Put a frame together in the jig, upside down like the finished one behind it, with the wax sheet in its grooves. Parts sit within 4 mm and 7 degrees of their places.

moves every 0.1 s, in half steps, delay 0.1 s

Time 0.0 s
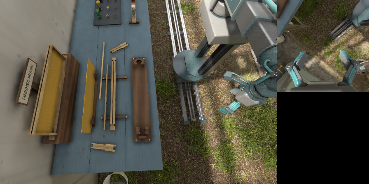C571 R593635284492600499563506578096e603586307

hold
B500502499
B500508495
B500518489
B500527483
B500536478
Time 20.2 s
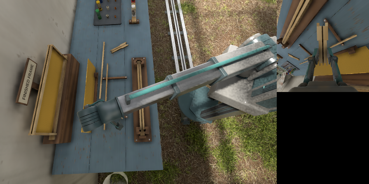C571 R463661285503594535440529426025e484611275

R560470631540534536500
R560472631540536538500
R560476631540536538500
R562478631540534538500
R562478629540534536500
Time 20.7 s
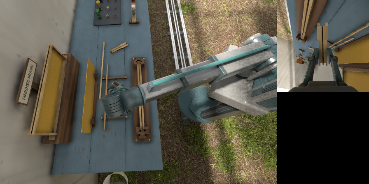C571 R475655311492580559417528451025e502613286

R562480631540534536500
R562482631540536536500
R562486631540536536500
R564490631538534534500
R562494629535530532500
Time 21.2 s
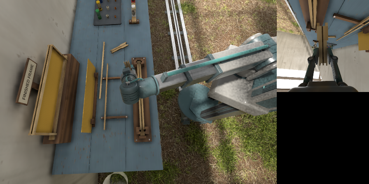C571 R487651336492559580403515479025e515620299

R557504617525522523500
R547514598517514515500
R533524564
R518532535
R507526512502502502500
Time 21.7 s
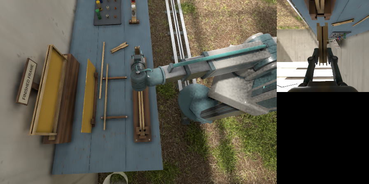C571 R498652358496543590400502495025e524629313

R502516504
hold
hold
hold
R500510500
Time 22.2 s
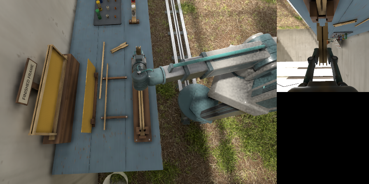C571 R499656360497543590400501496025e525632314

R500518500
R500528500
R500534500
R500538500
R500540500
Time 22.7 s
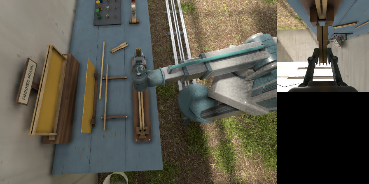C571 R499660360497542590400501496025e525635314

R500540500
R500536500
R500530500
R500524500
R500516500
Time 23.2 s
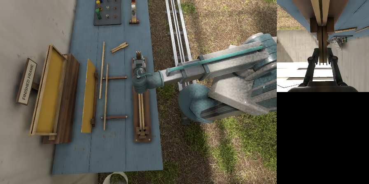C571 R499667360497542591400501496025e525641314

R500510500
R500506500
hold
hold
hold
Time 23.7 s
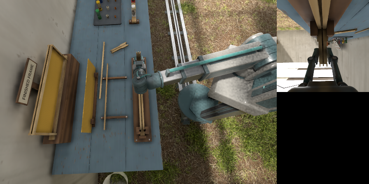C571 R499669360497543590400501496025e525643314

hold
R500500500500500500516
hold
hold
hold
hold
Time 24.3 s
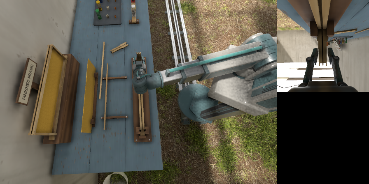C571 R499669360497543590400501496037e525643314

hold
hold
hold
hold
hold
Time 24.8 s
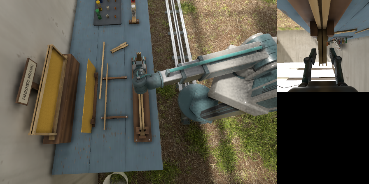C571 R499669360497543590400501496041e525643314

hold
hold
hold
hold
hold
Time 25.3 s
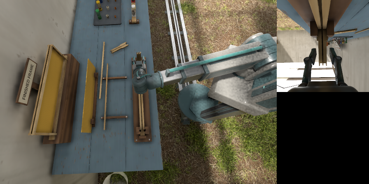C571 R499669360497543590400501496041e525643314

R501484480
R500466460500500500505
R491442439
R479428437
R456428460
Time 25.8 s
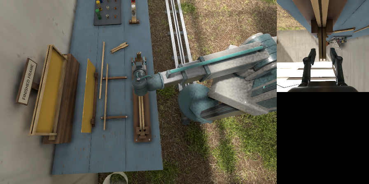C571 R498665355497543590400501496046e524640310

R436438495498504502500
R418460534488516505500
R409480566477530511500
R408500586469544517500
R411512596465554520500
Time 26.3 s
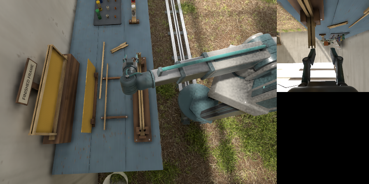C571 R486654355501547588400499502046e510628310

R417524598463558520500
R421532600463560520500
R427540601463560518500
R431548601465562518500
R435558599465562516500
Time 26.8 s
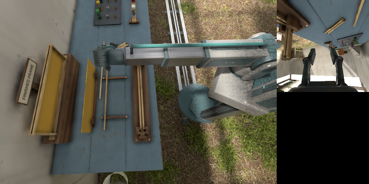C571 R470659374524568569409491541046e481622336

R439566597467564516500
R448578592467564514500
R460588582469560513500
R475594565478548509500
R490590544484532505500
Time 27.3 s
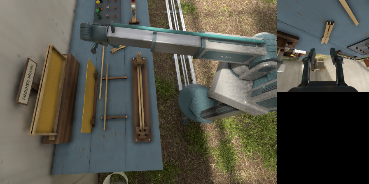C571 R459672392539584537436496577046e461625368

R499562524
R502536510
R502512504500502502500
hold
hold
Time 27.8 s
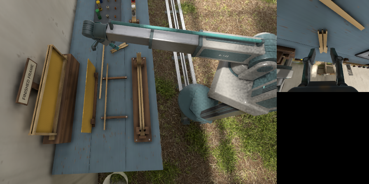C571 R458684398542587525447501585046e458634379

hold
R500516502
R502532504
R506542506
R508542506
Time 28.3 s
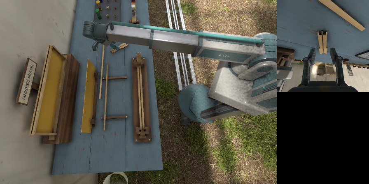C571 R458686398541587526447500585046e459636379

R506532504
R504520502
hold
hold
R500502500
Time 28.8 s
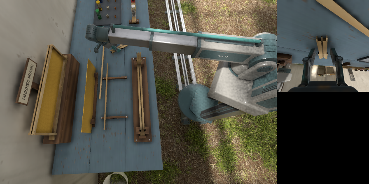C571 R459692399541587526447500585046e460641380

R500502500500500500460
R500502500500500500460
R500500500500500500460
R500500500500500500460
R500500500500500500469
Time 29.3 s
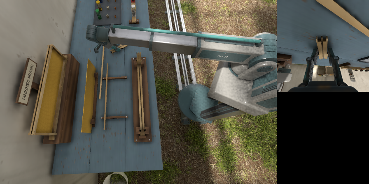C571 R459692399541587526447500585026e460641380

hold
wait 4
R500480498
R502460490500498502500
R510438466496494510500
R519428439491486520500
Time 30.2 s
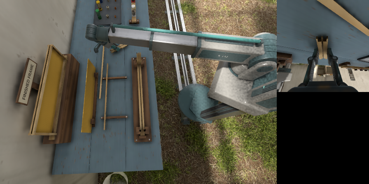C571 R459690399541587526447500585025e460640380

R526430415484478533500
R531436401478470545500
R531446393473464555500
R531450389471462561500
R531456385469464563500
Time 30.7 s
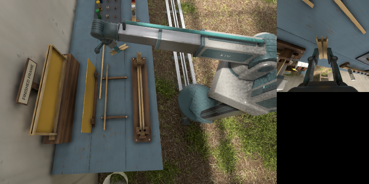C571 R463677384517596521436495576025e478624368

R532456383469466563500
R534458377467468563500
R536458376467470561500
R538458372467472557500
R540458368466474550500
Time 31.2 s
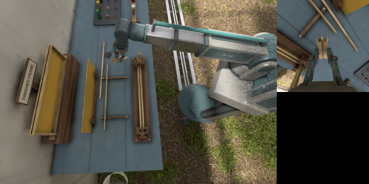C571 R469669360473596499425480562025e509617358

R541460364466476542500
R543462364464476536500
R543464362465476528500
R545466362465476522500
R545468360465472512500
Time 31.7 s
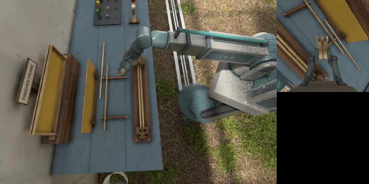C571 R477661334449582473422470555025e531618349

R547470360466470506500
R547472360464464498500
R549476360464460494500
R549478360467456488500
R549480360467452486500
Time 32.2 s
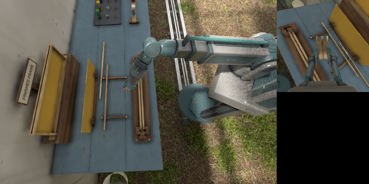C571 R486655307454570445413478545025e537619339

R549482362467448482500
R549486362467444482500
R550492364469444483500
R548500366471448487500
R544516380477458489500
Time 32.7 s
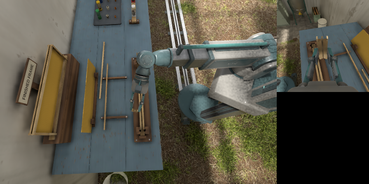C571 R496651279483558420401494516025e530621328

R537528398484470493500
R523540433
R512542463496492498500
R505532486
hold
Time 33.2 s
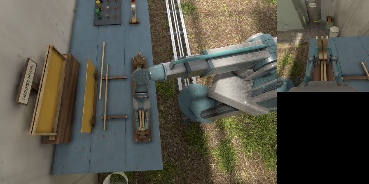C571 R503656261502549413400499497025e526629316

hold
hold
hold
R500508500
R500516502
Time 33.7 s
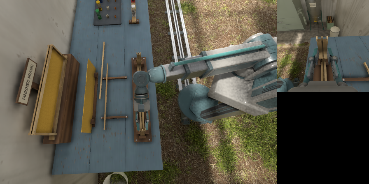C571 R503658260503549413400499496025e525631316

R500526502
R500532502
R500538502
R500540500
R500538500
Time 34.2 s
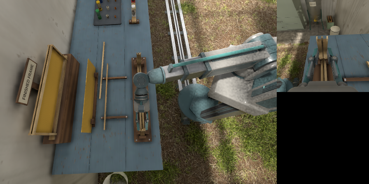C571 R503664261503549413400499496025e525635316

R500536500
R500528500
R500524500
R500516500
R500510500
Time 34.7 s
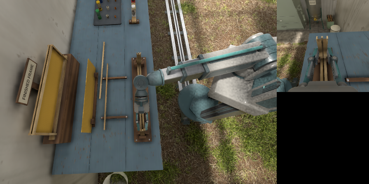C571 R503670261503549413400499496025e525641316

hold
hold
R500502500
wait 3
R500500500500500500516
hold
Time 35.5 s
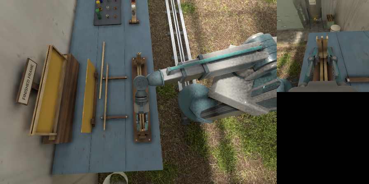C571 R503671261503549413400499496025e525642316

hold
hold
hold
hold
hold
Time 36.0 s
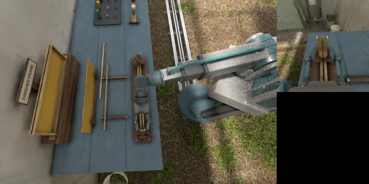C571 R503671261503549413400499496041e525642316

hold
hold
R497484518
R490468540500500500487
R469452565504500500500
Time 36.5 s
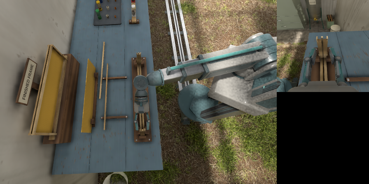C571 R503670262503549413400499496041e525642316

R444446579506500500500
R418448584510500500500
R402452585512500501500
R392460581514500501500
R384464579514500501500
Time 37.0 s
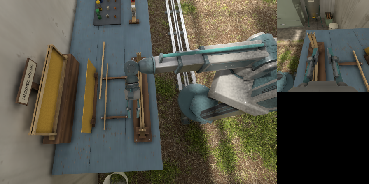C571 R490660277503553415400499496028e515632327

R380470576514500501500
R378472574514500501500
R376476572516500501500
R375478570516500501500
R373482568516500501500
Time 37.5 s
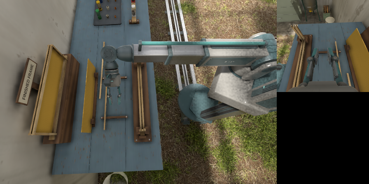C571 R466655292503561421400499496028e492623337

R373486566516500499500
R371490564514500501500
R371492564514500501500
R373500560514500501500
R379508552512500501500
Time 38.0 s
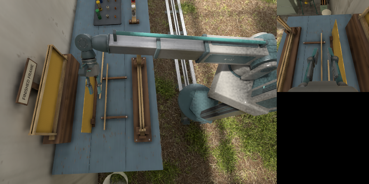C571 R441652305503569428400500496028e467616345

R404520537
R433528521504500500500
R466526508
hold
R496508500
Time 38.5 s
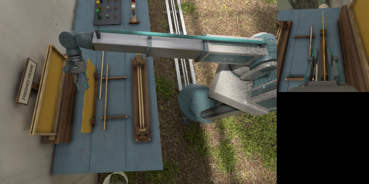C571 R426656311503572431400500495028e449617350

hold
hold
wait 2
R500524492502500500500
R501548484
R501566478
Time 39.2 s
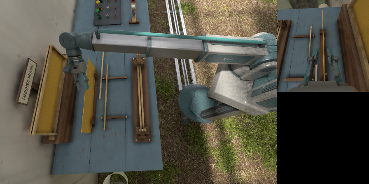C571 R425657311503572431400500496028e449618350

R501566478
R501550484
R500532490
hold
hold
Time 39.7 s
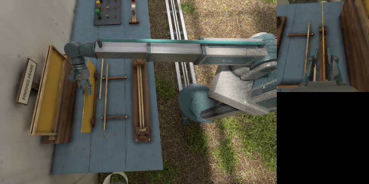C571 R426668307503573431400500495028e449628346

hold
R500500500500500500472
hold
hold
hold
hold
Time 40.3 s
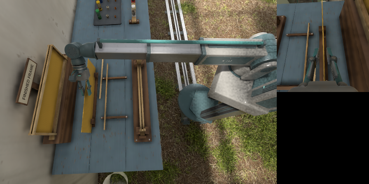C571 R426669307503573431400500496016e449628346

hold
hold
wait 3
R500484500
R500466500
R502446500
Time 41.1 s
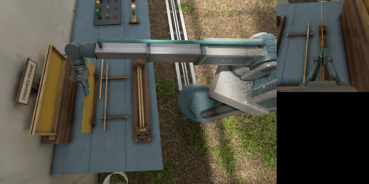C571 R426668307503573431400500496002e449628346

R506432500
R528418501
R554408503
R582404504
R602410505
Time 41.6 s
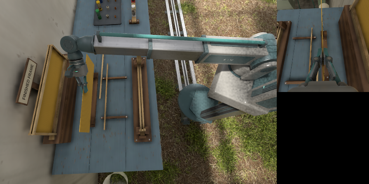C571 R429655307503573431400500496002e452616346

R614418505
R622424506502500500500
R628430506
R630436506
R632442506
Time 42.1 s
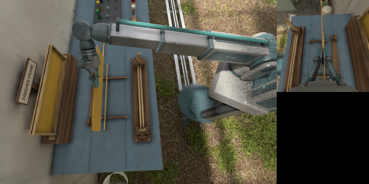C571 R450639308502573432400499496002e474601346

R632444506502500498500
R634450506
R636454506
R638460507502498500500
R636468506
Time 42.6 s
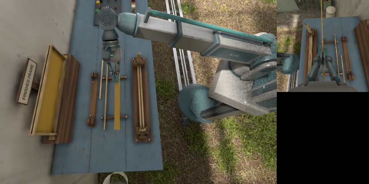C571 R477628309502574433400500496002e499592347

R622482504
R600500503
R564518503
R534528502
R512526501
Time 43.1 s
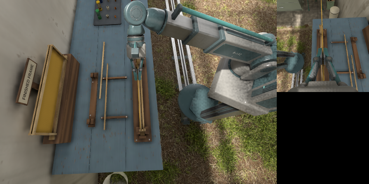C571 R499625310503575434400500496002e521590347

hold
R500506500502500500500
hold
hold
hold
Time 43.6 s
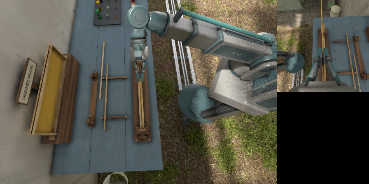C571 R501628310503575434400500495002e523593347

R502504498500502500500
R502510498
R502518498
R502522500
R500522500
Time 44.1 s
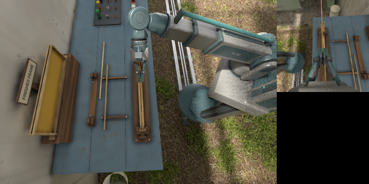C571 R501630310502575434400500496002e523594347

R500518500
R498510496
R498506492
R498506490
R500510494
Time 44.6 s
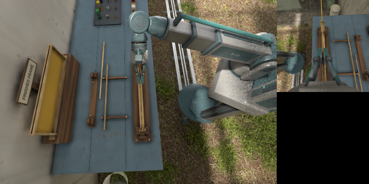C571 R501633309503575434400500496002e523597346

R500518498
R500524500
R500526506496500500500
R500524510492500500500
R499518512
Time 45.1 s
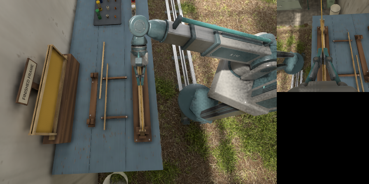C571 R501636309503575433400500496002e523600346

hold
hold
hold
hold
R500520500
R500542500
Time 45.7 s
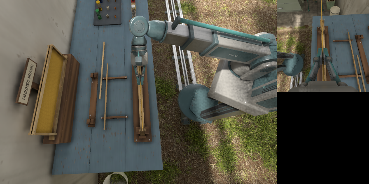C571 R501638310503573431400500496002e523603348

R500566500
R500576502
R500578502
R500576502
R500568500
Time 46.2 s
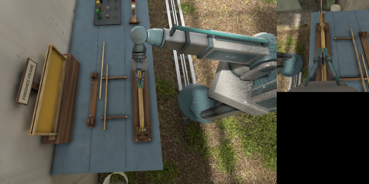C571 R501651310503572431400500496002e524613348

R500558500
R500546500
R500534500
R500524500
R500514500
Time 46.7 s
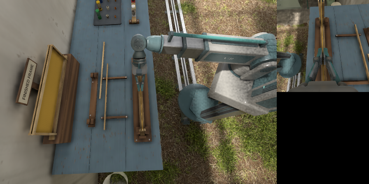C571 R501661310503573431400500496002e524622348

hold
hold
R500502500500500500514
hold
hold
hold
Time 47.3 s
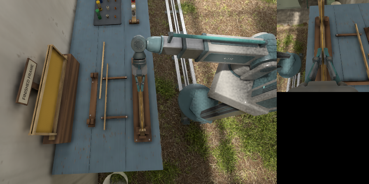C571 R501663310502573431400500496009e524623348

hold
hold
hold
hold
hold
